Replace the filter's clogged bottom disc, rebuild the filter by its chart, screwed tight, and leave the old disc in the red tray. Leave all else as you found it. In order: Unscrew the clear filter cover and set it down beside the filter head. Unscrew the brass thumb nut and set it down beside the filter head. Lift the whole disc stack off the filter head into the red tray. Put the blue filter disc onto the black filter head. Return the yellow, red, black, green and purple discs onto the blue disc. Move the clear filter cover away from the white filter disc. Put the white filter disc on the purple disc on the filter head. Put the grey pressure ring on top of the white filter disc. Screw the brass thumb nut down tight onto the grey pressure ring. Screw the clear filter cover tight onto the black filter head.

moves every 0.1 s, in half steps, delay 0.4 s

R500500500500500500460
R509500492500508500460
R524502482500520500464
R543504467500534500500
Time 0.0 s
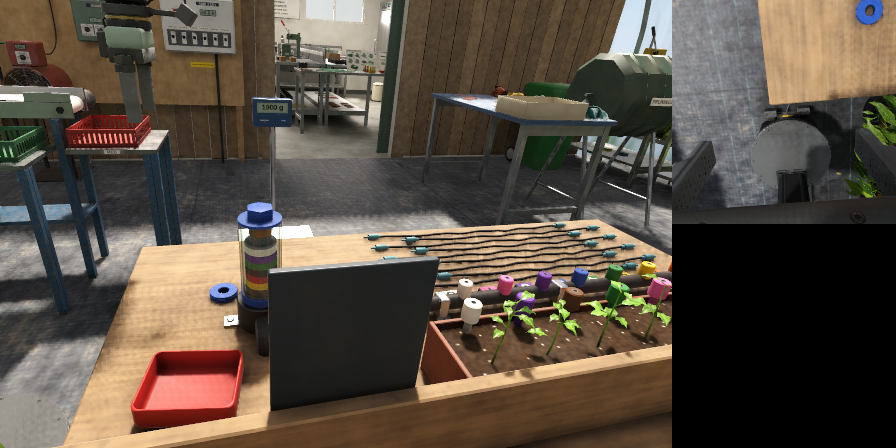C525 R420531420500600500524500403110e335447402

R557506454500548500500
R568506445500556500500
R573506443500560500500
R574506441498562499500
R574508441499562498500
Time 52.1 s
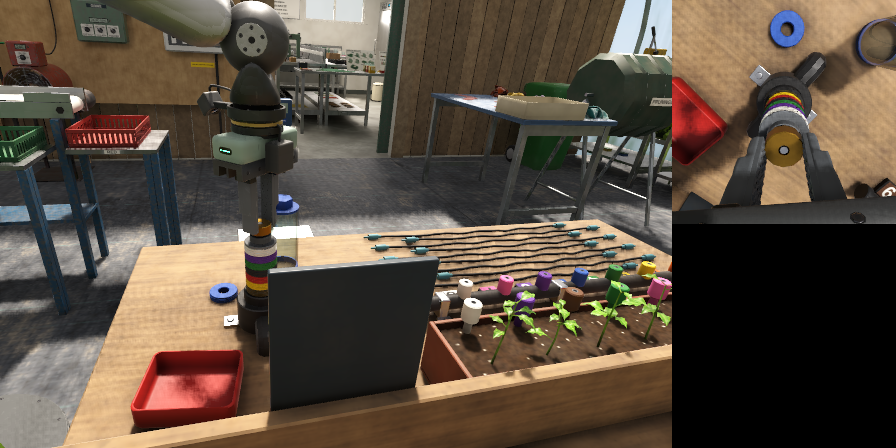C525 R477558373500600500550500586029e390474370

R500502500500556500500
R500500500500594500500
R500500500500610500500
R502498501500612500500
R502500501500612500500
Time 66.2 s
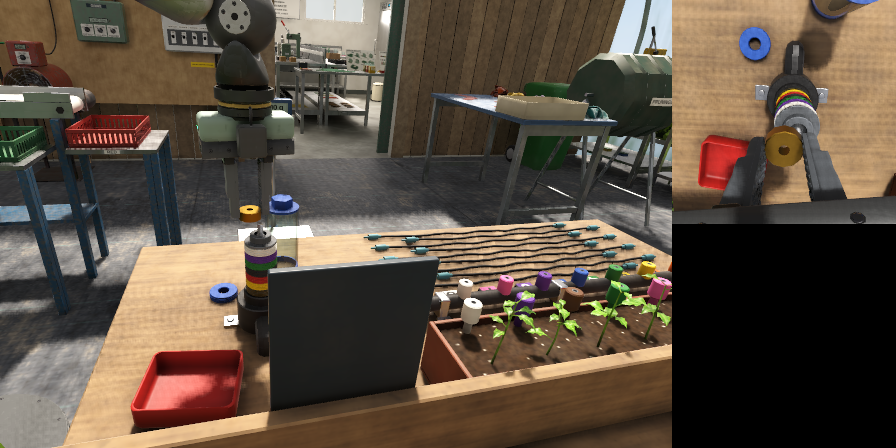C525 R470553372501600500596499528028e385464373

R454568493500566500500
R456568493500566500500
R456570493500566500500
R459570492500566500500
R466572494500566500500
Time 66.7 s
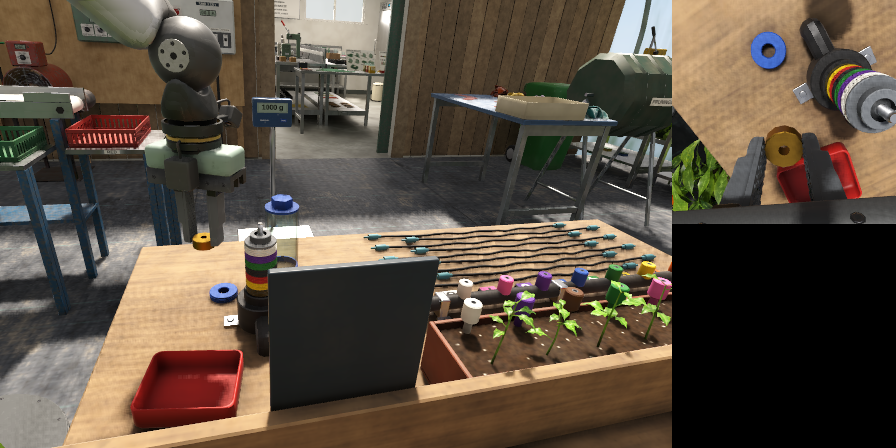C525 R456566370500600500595500467028e380458375

R474572496500564500500
R484564497500554500500
R492552498500542500500
R496540499500526500500
R500528500500510500500
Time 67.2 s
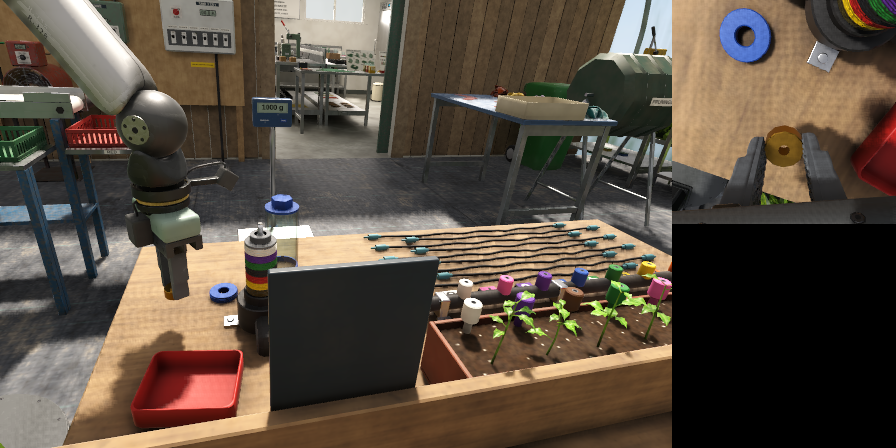C525 R446586368500600500557500418028e385462379

R500514500
hold
hold
R500504500500500500516
hold
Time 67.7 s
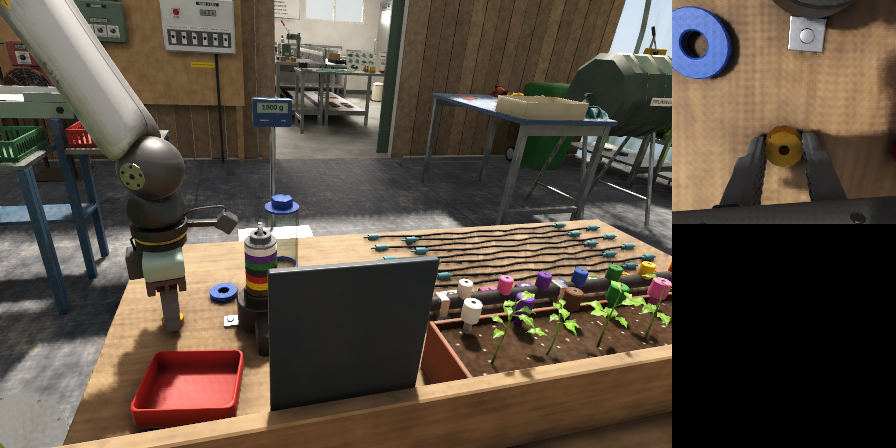C525 R445596368500600500538500408028e389467380

hold
hold
R502488501501500498516
R504468501501502496500
R515454506504510487500
R534452512511524470500
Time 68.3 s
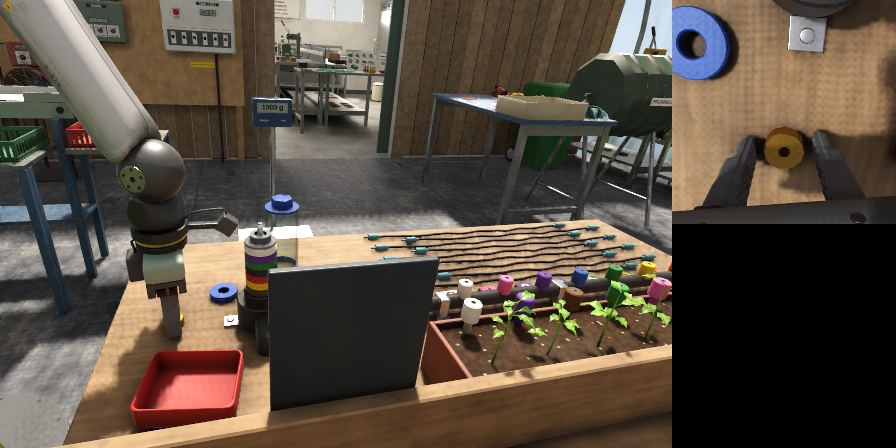C525 R445596368500600500538500408044e389467380

R547454516513534458500
R553454518510538451500
R556454521507538448500
R558454517505538447500
R559466513502534452500
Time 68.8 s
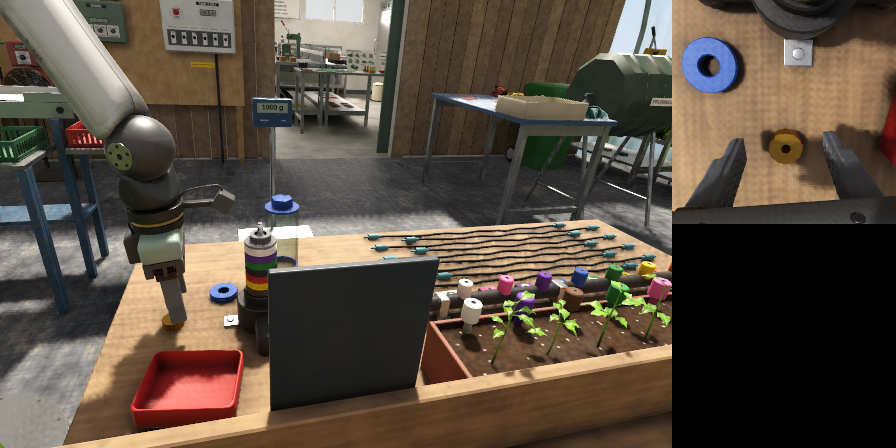C525 R450587370516599504526499404060e382459378

R560484508498526464500
R560502503499518477500
R553516497499508489500
R543520494
R535516494
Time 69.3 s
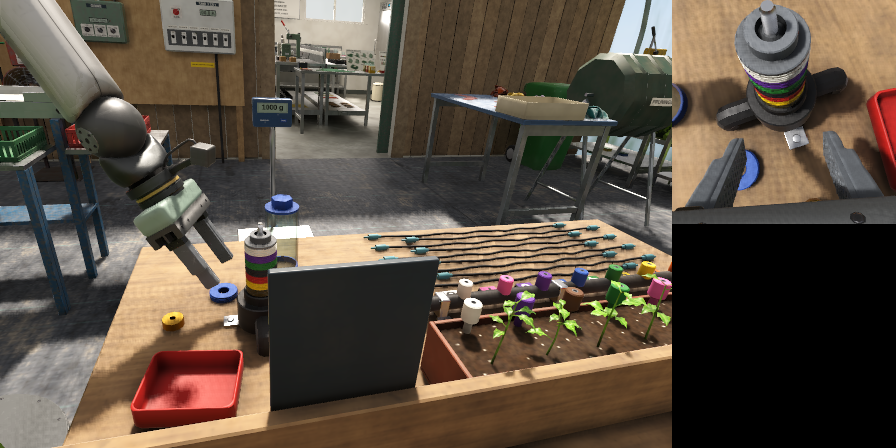C525 R465576374558581495492500400060e379455379

R524508497500500500495
hold
R502500501500500500495
R500500500
R500500500500500500495
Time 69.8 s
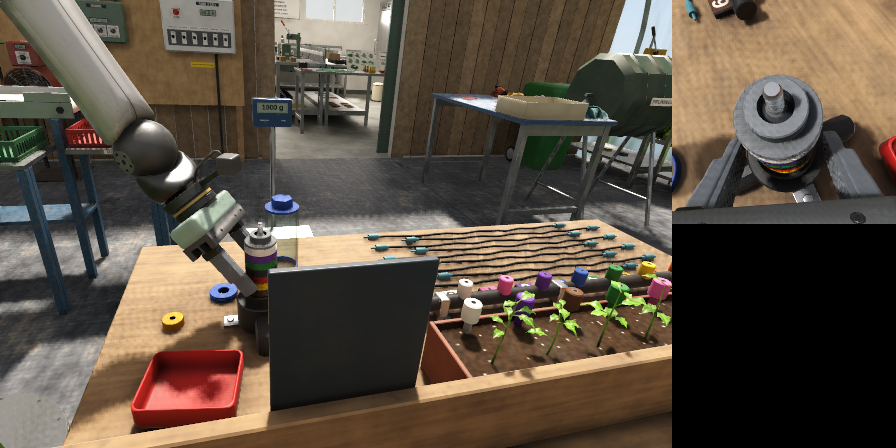C525 R478579373564577491486500401060e386463381

hold
R500500500501500498495
hold
R500500500500500500495
hold
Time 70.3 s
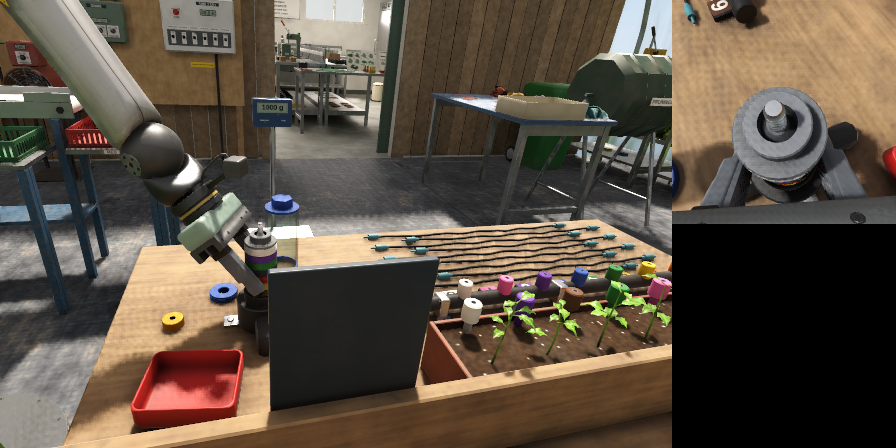C525 R478580373563577491486500401046e386463381

R500500500500500500495
hold
hold
R500480500
R500458500
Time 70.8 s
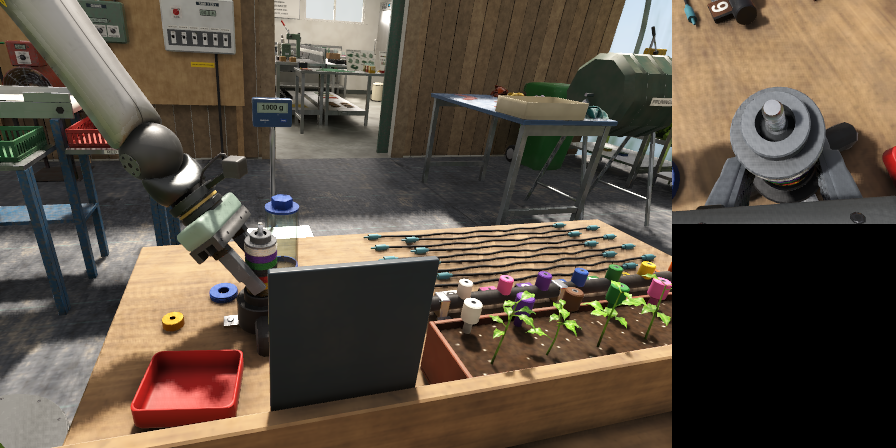C525 R478580373564576491486500401042e386463380

R499438502
R500428500
R500422500
R498424499
R499430498
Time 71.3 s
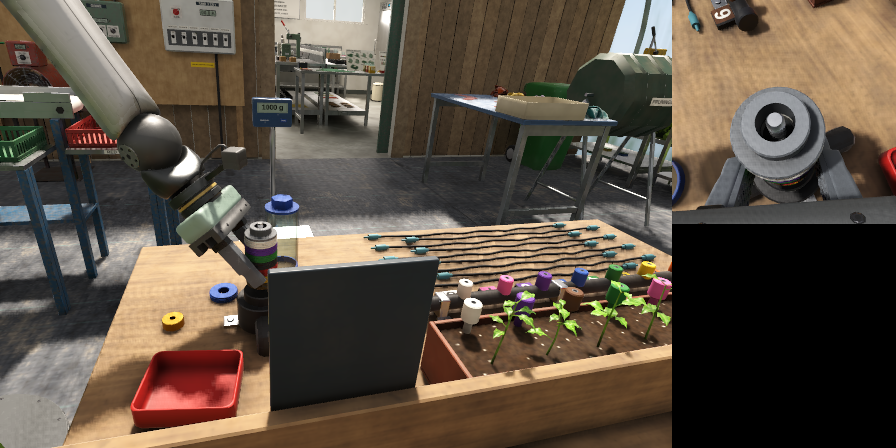C525 R478574373564576491486500401042e382458383

R497438491500504500500
R490464470500514500500
R483492451500524500500
R477516437500532500500
R473530429498538499500
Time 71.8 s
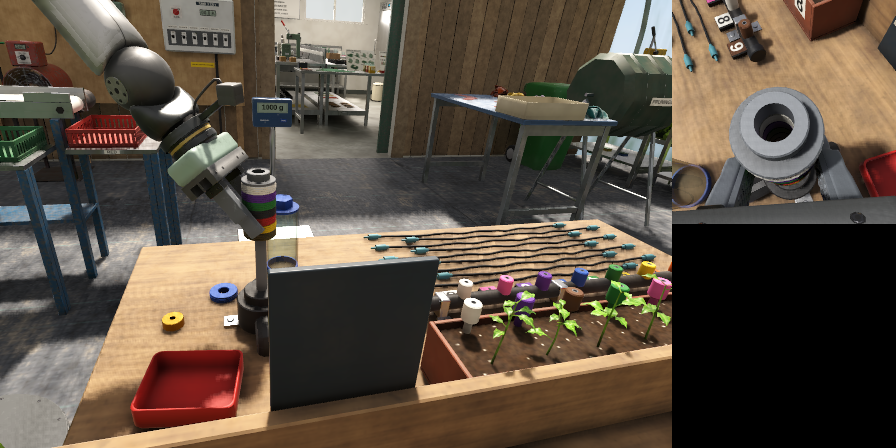C525 R478554373564576491486500401042e373448389

R472540427498542499500
R472548427500542500500
R472552427500542500500
R473554429499542502500
R475558438499542502500
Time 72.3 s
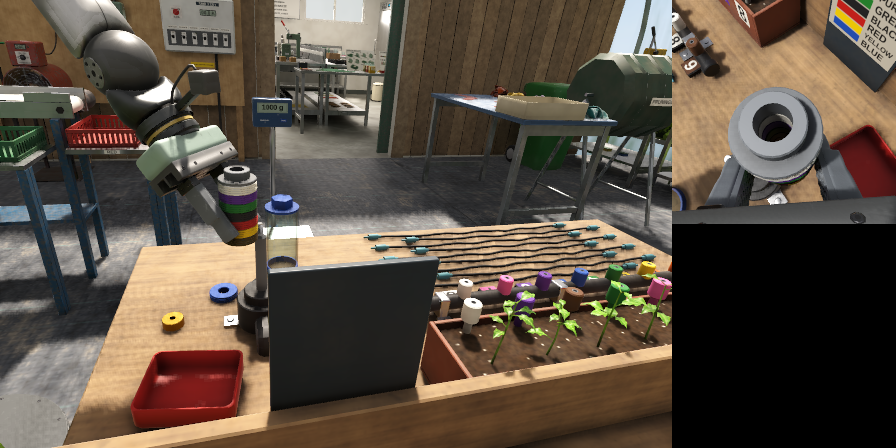C525 R473554359560576476463500407042e375449396

R478560448498542499500
R484562464498538499500
R492560479498532499500
R497550491498524499500
R499534498500518500500e517570541
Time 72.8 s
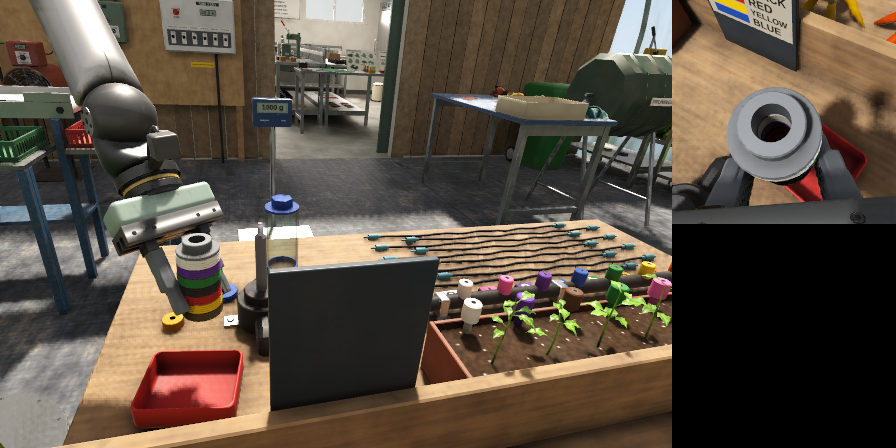C525 R466569340545577455430500429042e386463409

R498516499e508540523
Re502512507
R498500499
hold
hold
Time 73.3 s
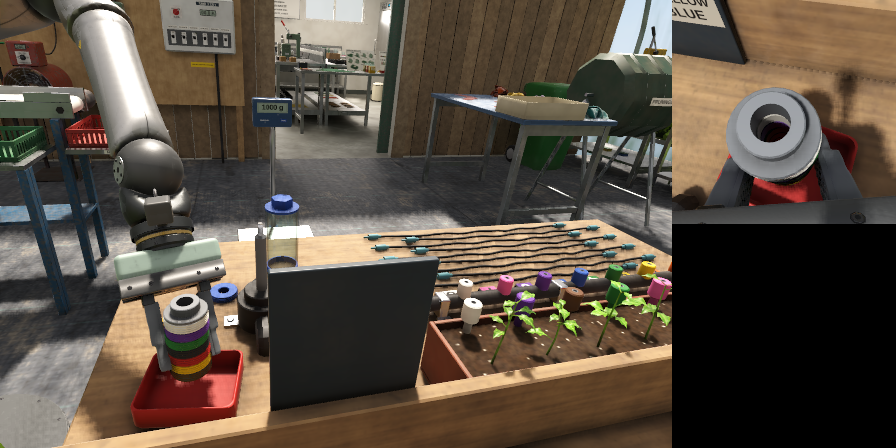C525 R464583334532576444413500451042e396487424

hold
R498514499
R498528499
R500534500
R500534500
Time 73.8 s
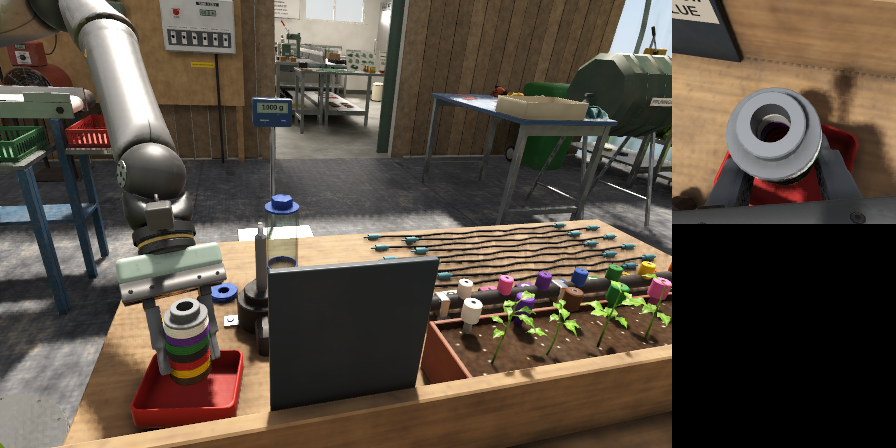C525 R463584335531577444412500452042e396489425

R498530499
R500522500
hold
hold
hold
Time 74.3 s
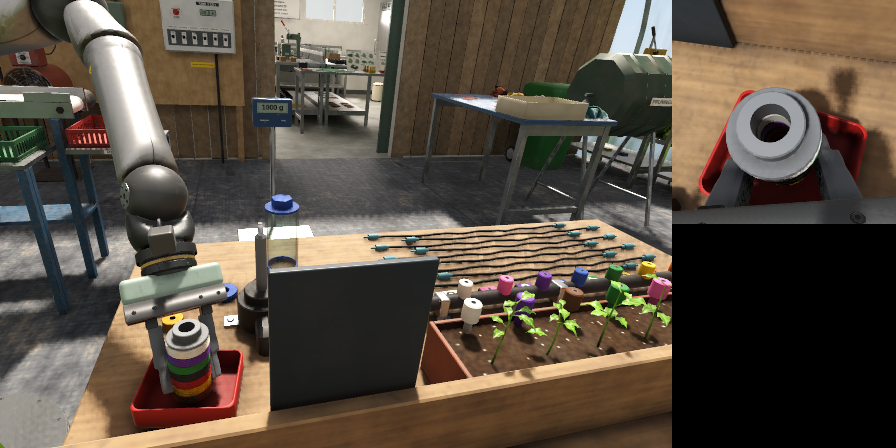C525 R463591334531577444412500452042e397492423

R498502499500500500512
hold
hold
hold
R498492508
R490476518
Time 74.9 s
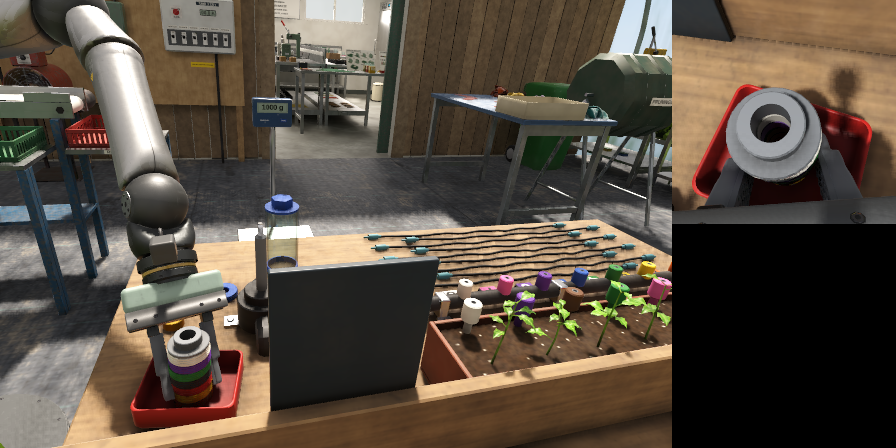C525 R463593334531576444412500452054e398494423

R485458531
R480446540
R478452552500492500509
R481468565500478500500
R482490580499460502500
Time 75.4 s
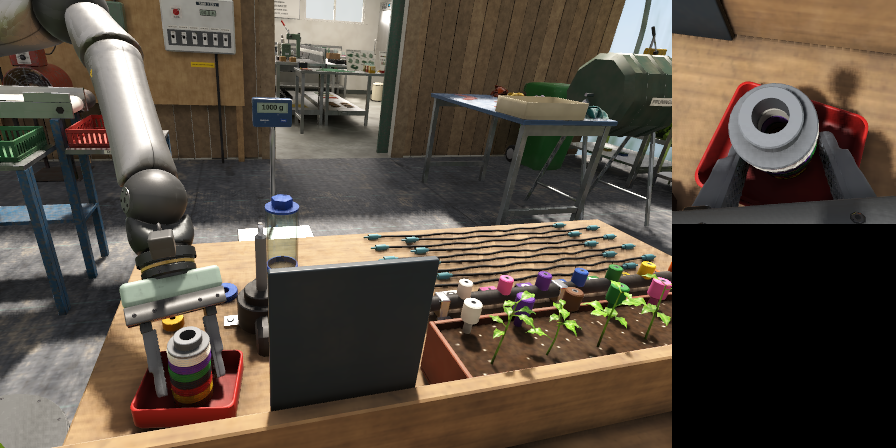C525 R462590337531576444412500452054e396490426

R483506593499446502500
R487510600500440500500
R491508606500438500500
R491510608502438501500
R489512601502440501500
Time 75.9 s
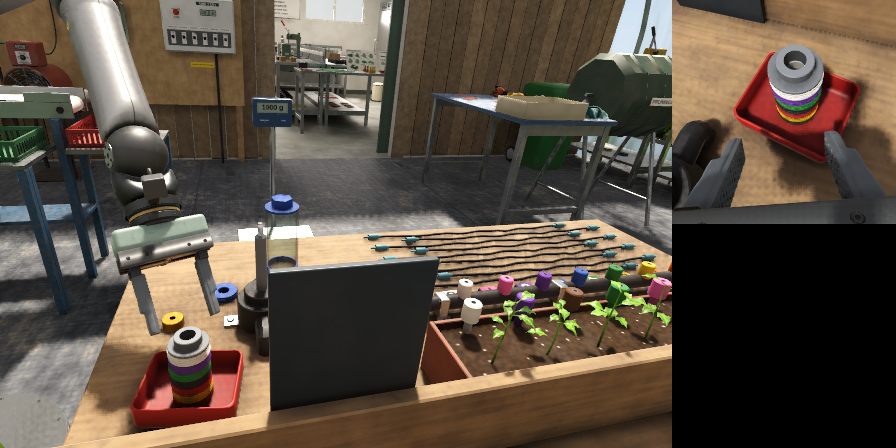C525 R456582355542576452425499434063e386466420

R488512582502450499500
R490510562502462501500
R495508536502478501500
R498504514502490501500
hold
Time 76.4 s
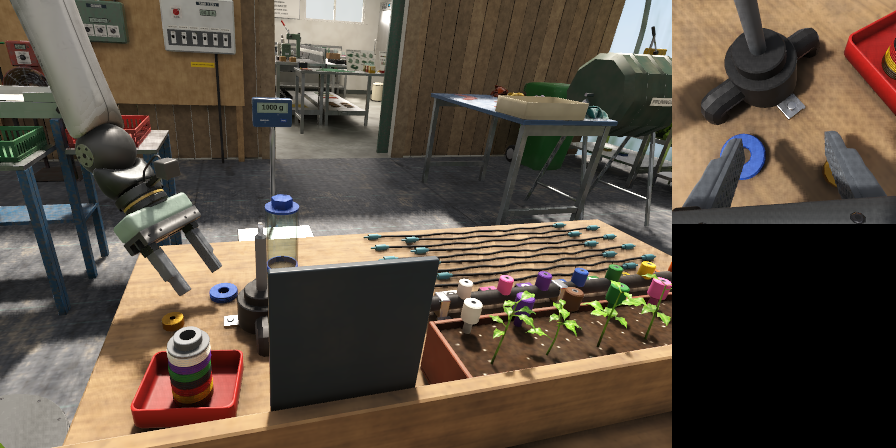C525 R453584382562576481472499404063e382456400

R500500500
hold
R507508498
R517520492500502500500
R523530492
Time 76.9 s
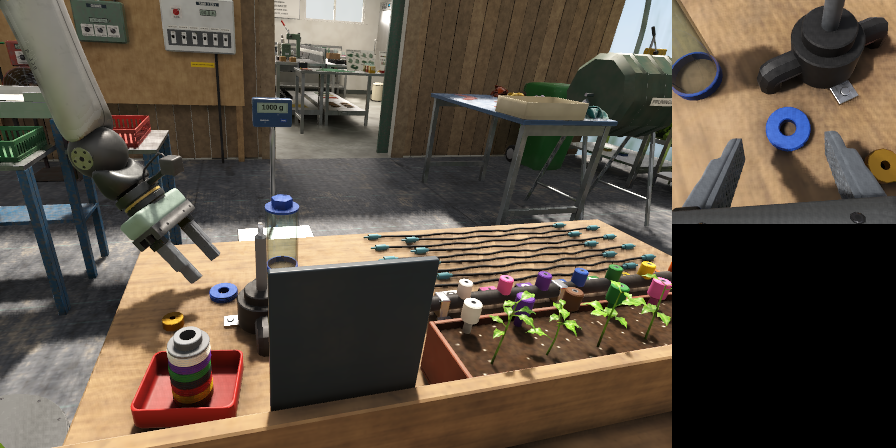C525 R452585389564576492487500401063e382456397

R523532492
R523530494
R518528497
R511520499
hold
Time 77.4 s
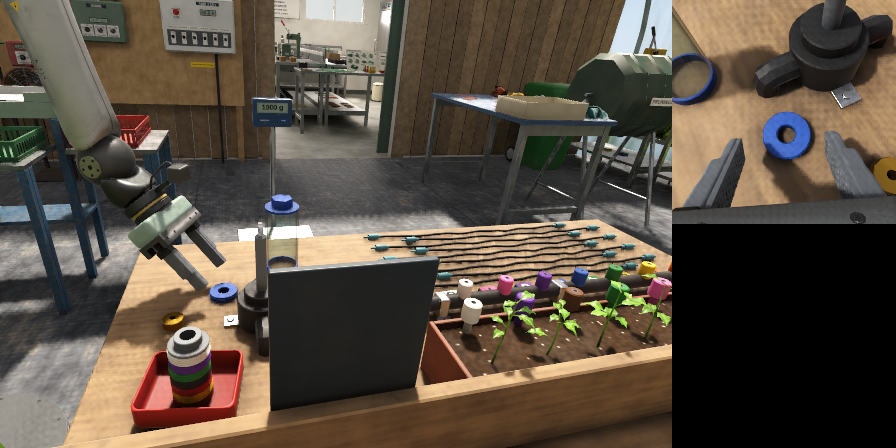C525 R455589388564577491486500401063e385460397

hold
R500500500500500500495
hold
R500500500500500500495
hold
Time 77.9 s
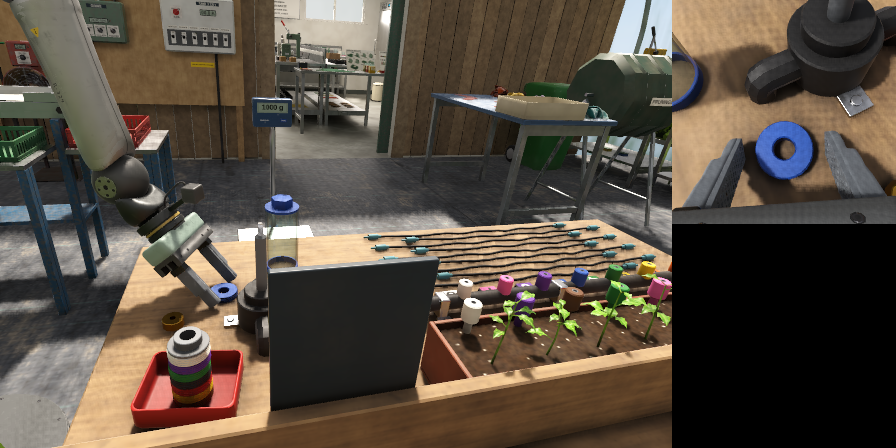C525 R459595387564577491486500401063e389466396

R500500500500500500495
hold
R500500500500500500495
hold
R500500500500500500495
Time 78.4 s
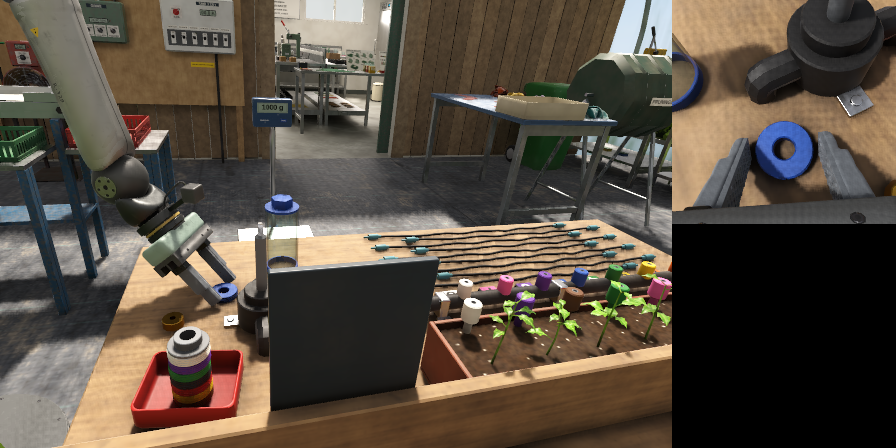C525 R459595387564577491486500401048e389466396

hold
R500500500500500500495
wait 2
R500480500
R502458501500502500500
R506436495500508500500
R509420490499516502500
R515410486499522502500
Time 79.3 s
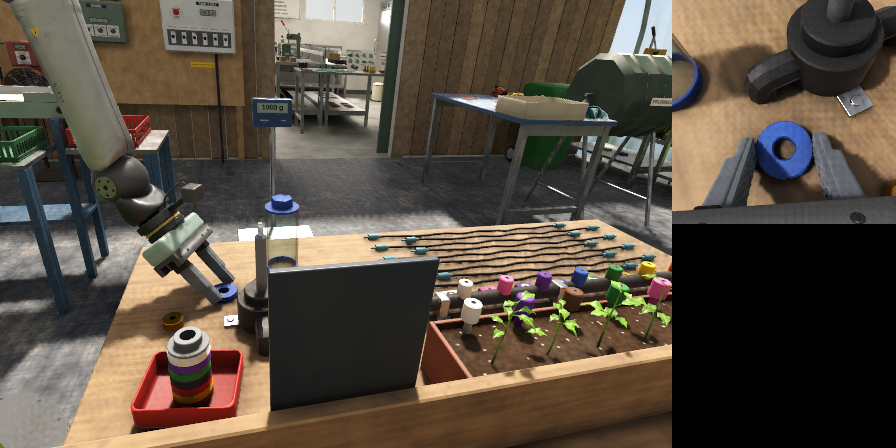C525 R459595387564577491486500401044e388464396

R519408485498526499500
R522410483498528499500
R524410482500528500500
R532416476500526500500
R540428470498526499500
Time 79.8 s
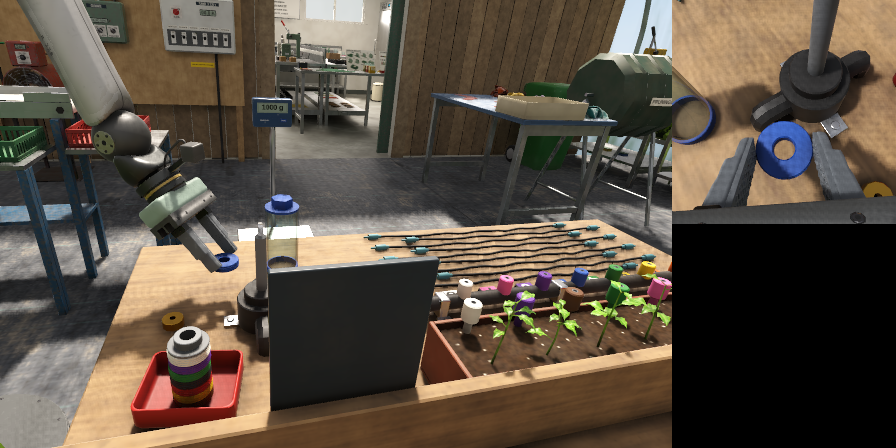C525 R461577385562577484476500403044e379454403

R545454468498524499500
R548476466498522499500
R541492466498516499500
R533500474498512499500
R517500484
